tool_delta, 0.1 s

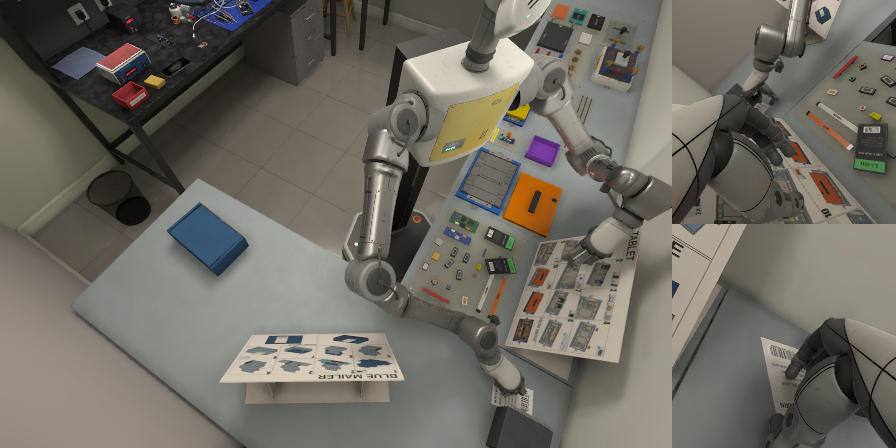R 489 1083 68, 14 98 -16, 66 -21 -73, 26, tips 15 21 122, 17 81 123, 6 47 81, -11 43 71. L 702 889 396, 0 100 2, 69 -1 72, 38, tips 14 -24 134, 26 -77 136, 7 -77 135, -11 -43 72. Base. Camera 1092, 0 87 49, 100 0 0

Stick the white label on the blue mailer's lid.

R498501502500500500501t500499501i500500500m500500500r500500500 L500500500500500500501t500500500i500500500m500500500r500500500 B500500500
